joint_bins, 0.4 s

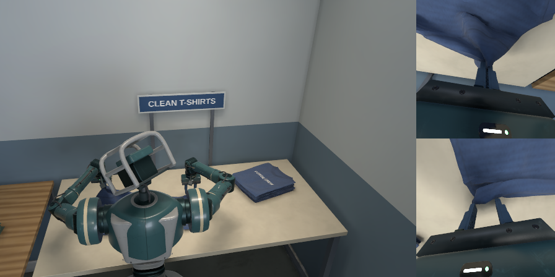R joints 76 38 -84 69 -101 80 -151, 579 -264 856, 7 1 -100, -4 100 1, 42. L joints 62 33 -53 78 51 -84 30, 628 236 915, 39 -2 -92, 4 100 -1, 2. Torso joints 385. Base. Camera -985 -22 2045, 87 -19 -46, -19 -98 3

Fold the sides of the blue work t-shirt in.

124 114 126 103 131 129 119 96 128 128 128 128 128 128 128 2 128 128 128 128
